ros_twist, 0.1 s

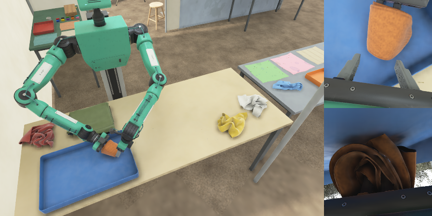R 666 -115 826, 58 66 -47, -72 69 8, 10. L 693 -76 851, -13 -40 -91, -79 60 -15, 70. Base. Camera 1391 -37 1870, -66 22 -72, 33 94 -2

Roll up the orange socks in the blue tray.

right_twist: {linear: {x: 0.000, y: 0.000, z: 0.000}, angular: {x: 0.00, y: 0.00, z: 0.00}}
right_gripper: {position: 0.010}
left_twist: {linear: {x: -0.024, y: -0.028, z: -0.045}, angular: {x: 0.00, y: 0.00, z: 0.00}}
left_gripper: {position: 0.070}
cmd_vel: {linear: {x: 0.000, y: 0.000}, angular: {z: 0.00}}
